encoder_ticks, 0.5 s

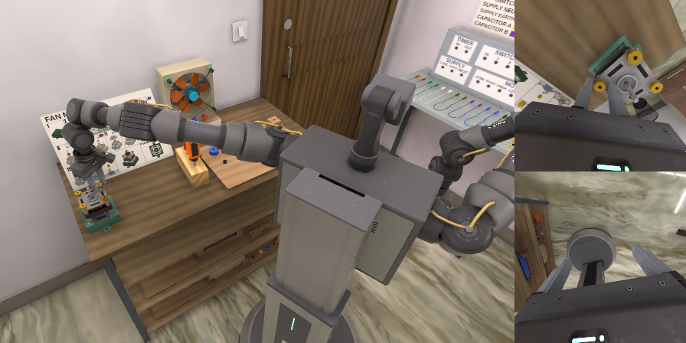R joints 127 15 -134 144 -43 -1 -156, 342 -180 914, 0 0 -100, 0 -100 0, 110. L joints 66 136 -109 53 -71 35 113, -242 778 945, 0 0 -100, -97 -24 0, 29. Torso joints 679. Base. Camera -587 -133 1762, 61 42 -67, 58 -81 2
3489,2221,526,3681,1554,2038,271,110,2795,3599,812,2648,1241,2446,3336,29,679,0,0,2048

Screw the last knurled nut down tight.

3489,2221,526,3681,1554,2038,272,110,2804,3597,819,2634,1226,2439,3411,10,679,0,0,2048
